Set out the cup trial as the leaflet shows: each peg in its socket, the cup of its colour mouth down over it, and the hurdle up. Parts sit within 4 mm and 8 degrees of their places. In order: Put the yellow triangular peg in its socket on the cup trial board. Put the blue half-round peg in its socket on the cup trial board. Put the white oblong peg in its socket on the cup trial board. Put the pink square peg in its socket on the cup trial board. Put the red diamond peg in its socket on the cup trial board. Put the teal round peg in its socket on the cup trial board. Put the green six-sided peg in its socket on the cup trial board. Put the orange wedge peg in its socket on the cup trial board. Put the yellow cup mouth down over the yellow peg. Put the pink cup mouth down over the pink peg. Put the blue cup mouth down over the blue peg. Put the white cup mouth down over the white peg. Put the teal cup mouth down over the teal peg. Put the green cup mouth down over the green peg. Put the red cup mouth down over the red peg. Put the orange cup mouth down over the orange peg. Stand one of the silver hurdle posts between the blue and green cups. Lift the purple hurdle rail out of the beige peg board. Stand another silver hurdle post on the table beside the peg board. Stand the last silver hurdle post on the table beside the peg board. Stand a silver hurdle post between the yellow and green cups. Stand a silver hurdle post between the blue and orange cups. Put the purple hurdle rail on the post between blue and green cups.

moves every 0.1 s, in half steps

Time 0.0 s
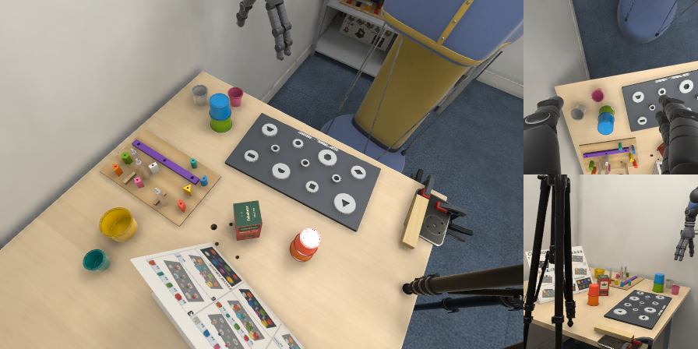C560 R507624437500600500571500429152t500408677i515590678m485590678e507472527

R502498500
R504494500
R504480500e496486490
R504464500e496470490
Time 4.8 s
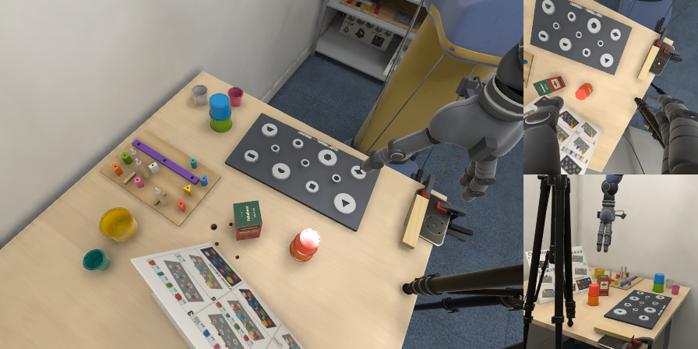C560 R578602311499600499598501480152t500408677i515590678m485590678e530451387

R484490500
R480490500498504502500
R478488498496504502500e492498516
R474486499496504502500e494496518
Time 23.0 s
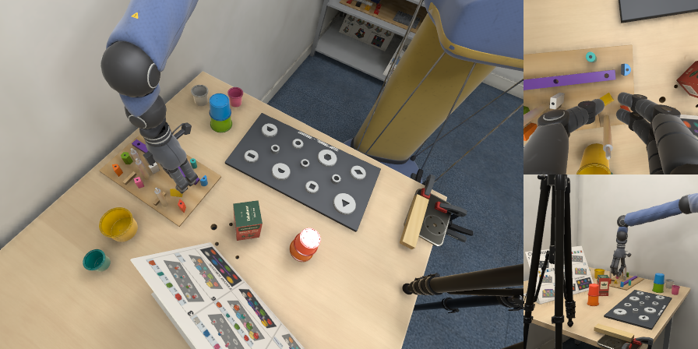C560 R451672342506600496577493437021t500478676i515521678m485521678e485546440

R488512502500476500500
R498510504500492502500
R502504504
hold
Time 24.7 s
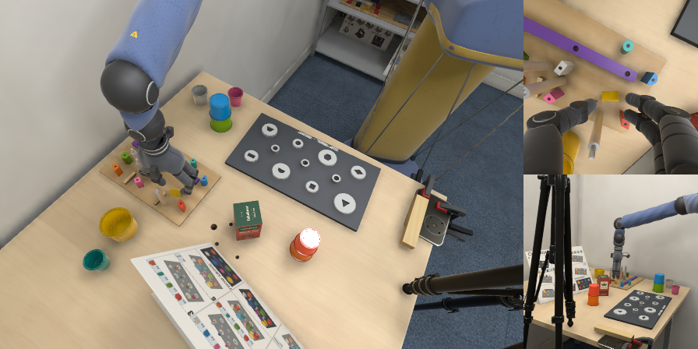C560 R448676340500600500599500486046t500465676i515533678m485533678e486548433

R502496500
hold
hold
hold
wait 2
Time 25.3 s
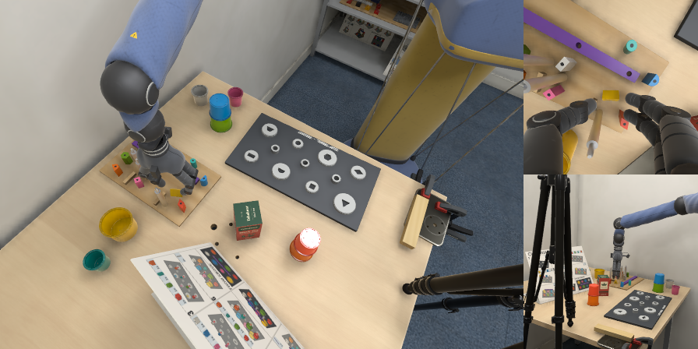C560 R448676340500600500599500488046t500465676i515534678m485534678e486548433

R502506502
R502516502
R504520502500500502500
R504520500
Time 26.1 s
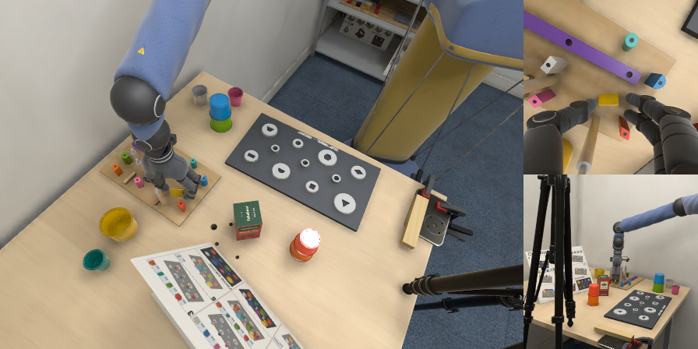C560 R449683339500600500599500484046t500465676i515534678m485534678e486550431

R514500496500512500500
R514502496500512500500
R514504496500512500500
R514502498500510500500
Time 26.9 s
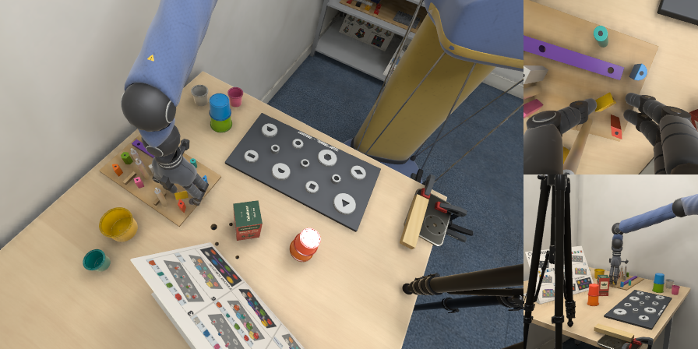C560 R454684337500600500595500468046t500465676i515534678m485534678e486551430

R510498500500504500500
R510496500500504500500
hold
hold
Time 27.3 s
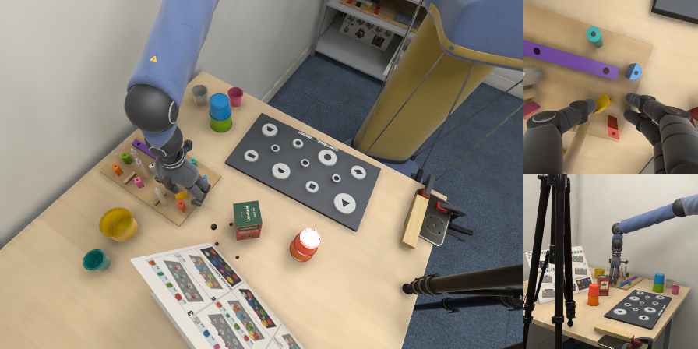C560 R456684337500600500594500466046t500465676i515534678m485534678e486552430

R498492502
R494488502e502496494
Re502496492
hold
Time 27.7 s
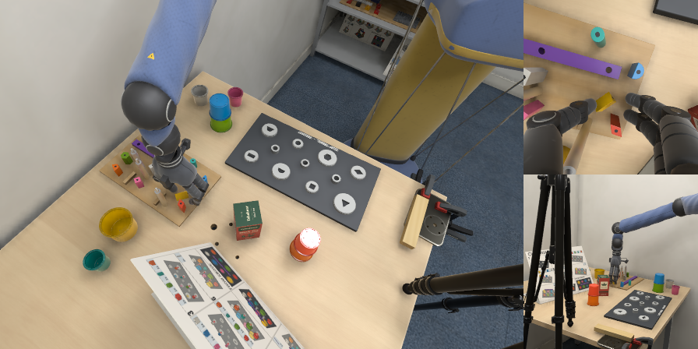C560 R454683337500600500594500466046t500465676i515534678m485534678e486550430

hold
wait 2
R498494500498498500500
R494492500496494500500
R490492500494490502500
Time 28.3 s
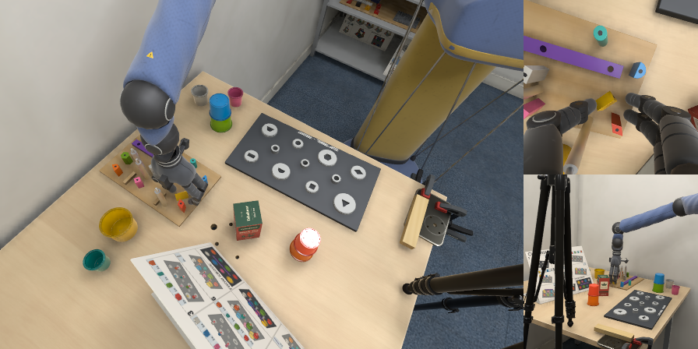C560 R454683337500600499595500468046t500465676i515534678m485534678e486550431

R490492500492486502500
R494494500488476500500
R498498500486468498500
R502498500486472498500
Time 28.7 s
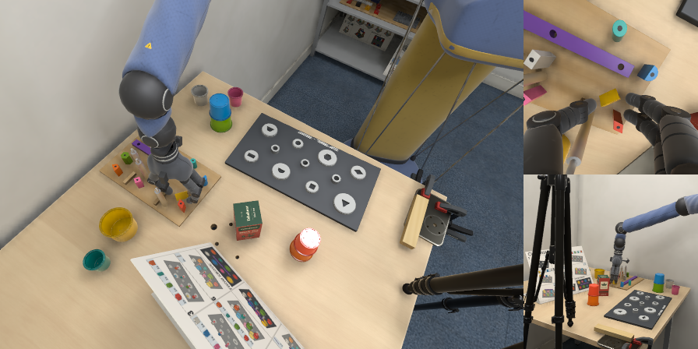C560 R452683336501600491599498485046t500465676i515534678m485534678e486549436

R504498500488480498500
R504498502
R504496504498496500500
hold
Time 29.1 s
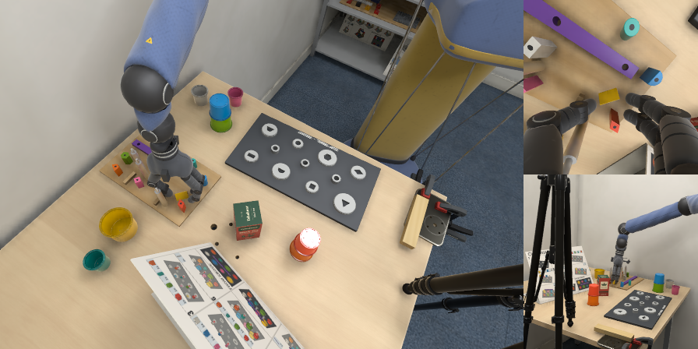C560 R452683336503599487600497495046t500465676i515534678m485534678e486549439

hold
hold
R502500500
R502504500
R502506502
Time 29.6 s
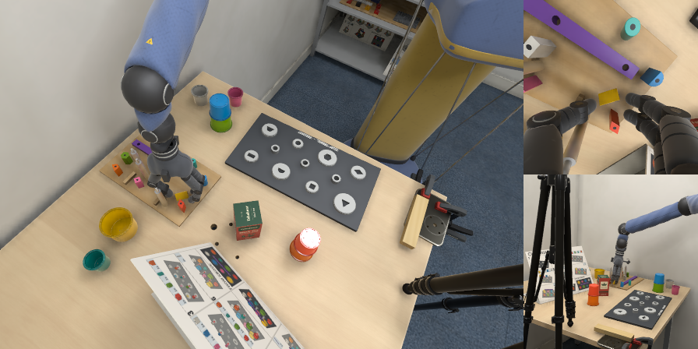C560 R452684336503599486600497495046t500465676i515534678m485534678e486549439

R502508502
R502508502
R502506502
R502496500
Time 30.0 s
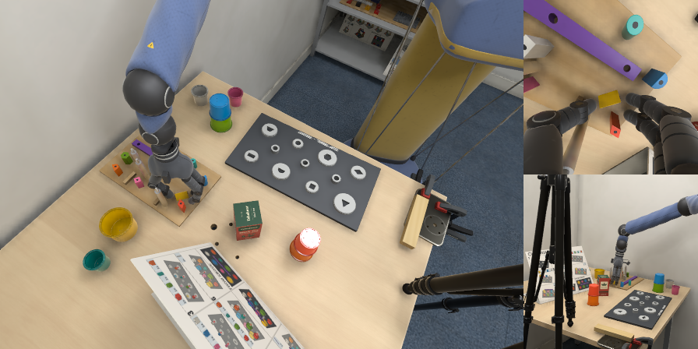C560 R452685336503599486600497495046t500465676i515534678m485534678e486549438

Rt500500501
hold
R504496502
hold
hold
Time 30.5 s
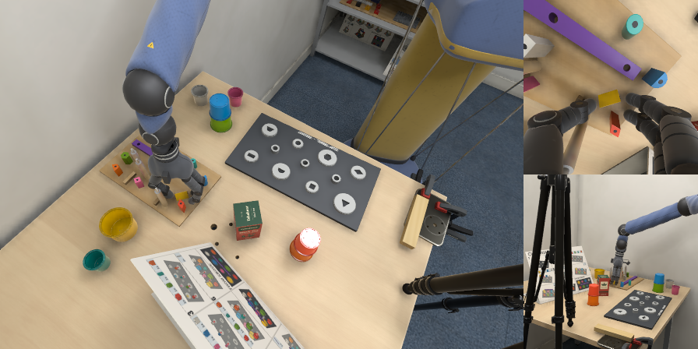C560 R452685336502599486600497495047t500465677i515534678m485534678e486549438

Rt500506500i500494500m500494500
Ri500490500m500490500
R504496500i500495500m500495500
Rt500506499i500495500m500495500
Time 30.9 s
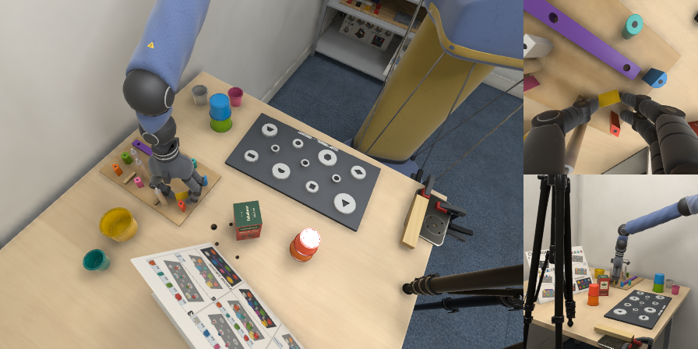C560 R452685336502599486600497495035t500469677i515527678m485526678e486549438

Rt500506500i500497500m500497500
R502496502t500503499i500498500
Rt500505499i500496499m500496499
Rt500506497i500494498m500496498
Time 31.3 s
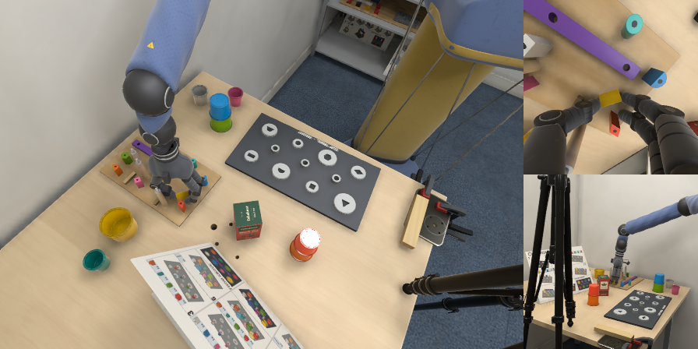C560 R452685336503599486600497495029t500473677i515526678m485523678e486549438

Rt500505498
Rt500506498i500492498m500497499
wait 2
Rt500505499
hold
R502496502
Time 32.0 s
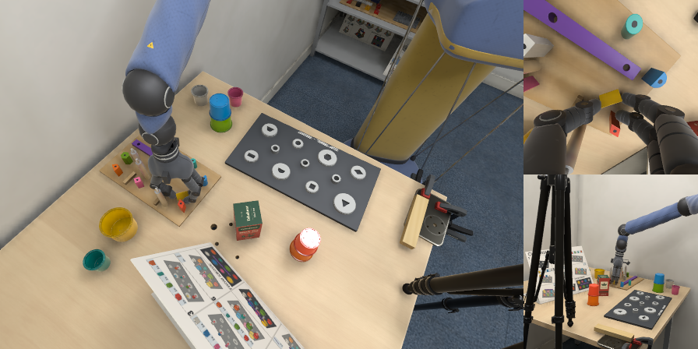C560 R452685336503599486600497495027t500474676i515526678m485519676e486549438

hold
hold
R502482502
R504466502
R520440504500496500500
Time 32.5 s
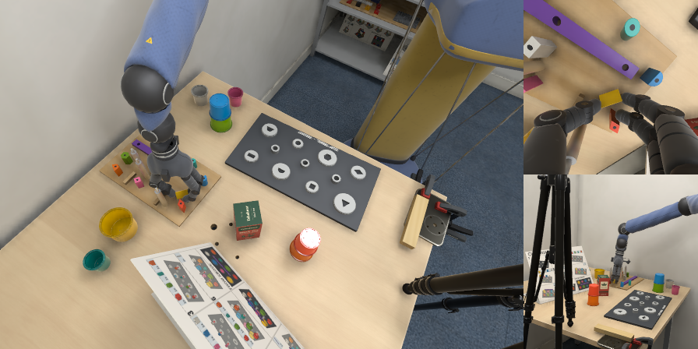C560 R452682336503599486600497495027t500474676i515526678m485519676e486548440

R542422503500490500500
R576428505500480500500
R604444504500472498500
R618458504502468498500
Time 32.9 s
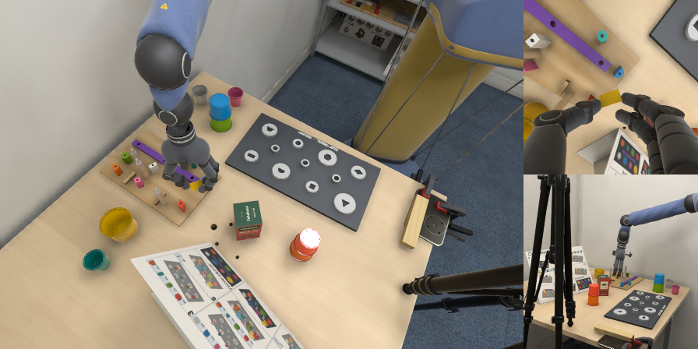C560 R468668337504599486600497509027t500474676i515526678m485519676e485544448

R622464502502468498500
R622468492502468498500
R622468484502466498500
R619466472502466498500
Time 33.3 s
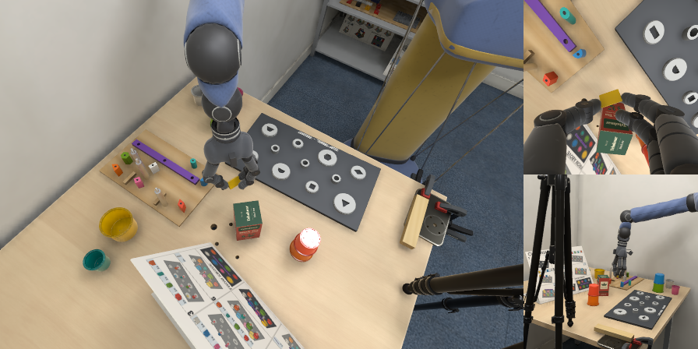C560 R494660335507599488594497534027t500474676i515526678m485519676e485543448

R615466462502466496500e499504448
R613464450502464496500e501502430
R609464442502464498500
R603466434502466498500
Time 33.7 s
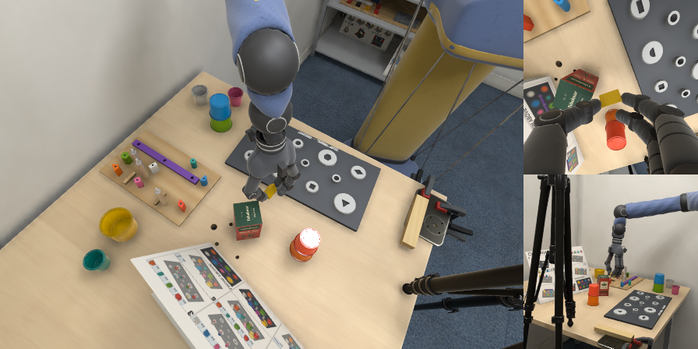C560 R518653325510599491582496557027t500474676i515526678m485519676e486544434

R599468426502468498500
R593474424500468500500
R585484428500470500500e520504398
R563504447500478500500e518498418
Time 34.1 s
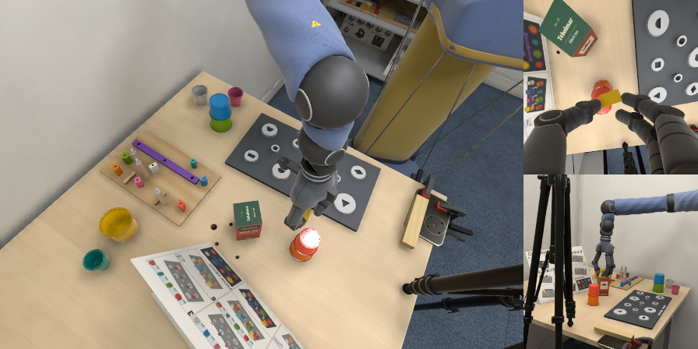C560 R538648308513599495566496575027t500474676i515526678m485519676e489546411

R539522469500488500500e513494448
R518526490e506496478
R506518500
R502508502
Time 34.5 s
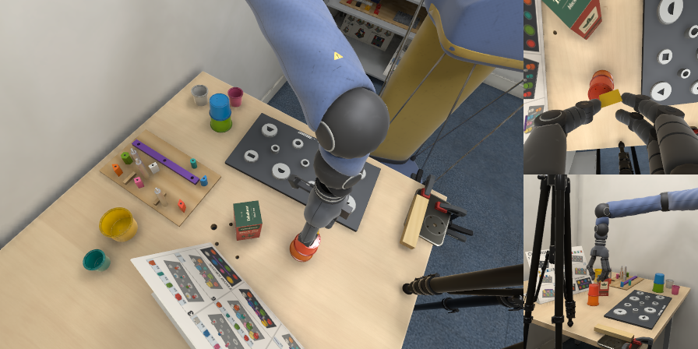C560 R543654304513599496561495579027t500474676i515526678m485519676e491545403

hold
hold
hold
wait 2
R502496502500498500500
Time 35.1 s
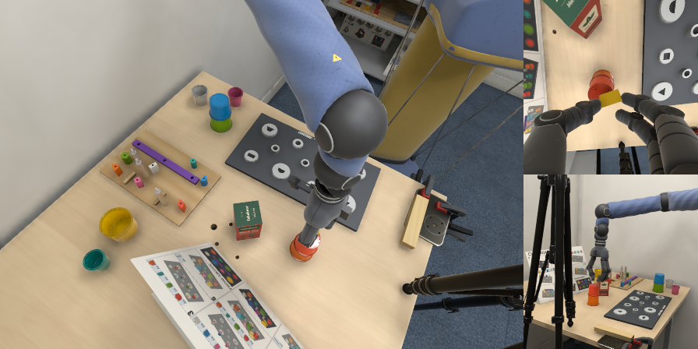C560 R543654304513599496562495579027t500474676i515526678m485519676e491545403

hold
hold
R502498502
R502502502
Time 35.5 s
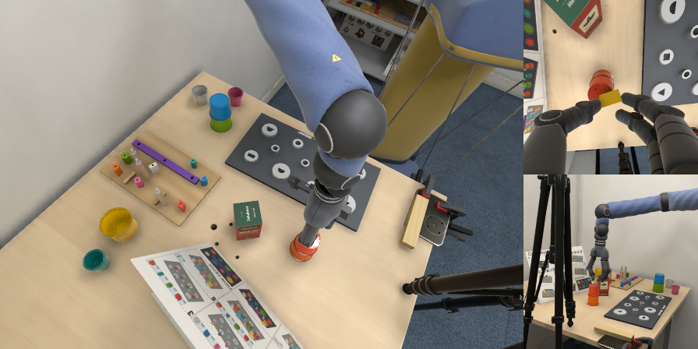C560 R543654304513599496561495579027t500474676i515526678m485519676e491545403

R500506502498500500500
R500508504
R500508504
R502508502
